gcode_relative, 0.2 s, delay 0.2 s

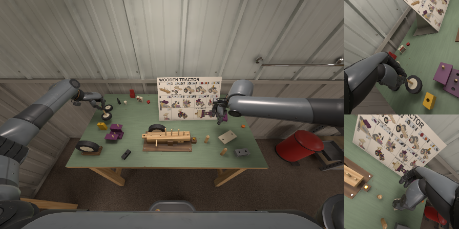R 526 -239 1020, -29 1 -96, 96 -1 -29, 52, tips 17 13 124, 27 82 125, 6 81 124, -13 41 67. L 650 447 969, -2 -1 -100, -82 58 1, 0, tips 17 -40 123, 24 -50 125, 6 -54 124, -14 -43 57. Base. Head 0 50. Camera 128 1 1527, 64 0 -77, 0 -100 0

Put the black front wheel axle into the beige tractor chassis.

T1 G91 G1 X0.8 Y32.3 Z2.2 A0.8 B6.5 C-4.0 S45.5
T1 M100 (thumb) 0.8 -1.8 0.0
T1 M100 (index) -0.3 -1.2 0.0
T1 M100 (middle) 0.0 1.5 0.0
T2 G91 G1 X-15.5 Y-27.4 Z34.1 A-0.1 B-0.2 C-5.5 S0.0
